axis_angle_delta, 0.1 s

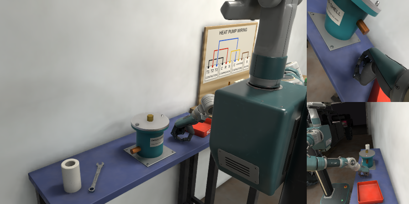R 475 -237 784, 3 3 -100, 89 46 4, 3, tips 19 34 107, 19 57 108, 7 45 63, -10 43 56, -22 42 51. Camera -198 606 1407, 66 -65 -38, -69 -72 2

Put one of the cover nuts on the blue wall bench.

position: 0.1 -0.1 0.1; rotation: -0.36 -0.77 -0.53 0.1; gripper: 0.0; thumb: 0.0 0.5 -0.2; index: 0.1 -0.5 -0.2; middle: 0.0 -0.1 0.0; ring: 0.0 0.0 0.0; little: 0.1 0.0 0.0
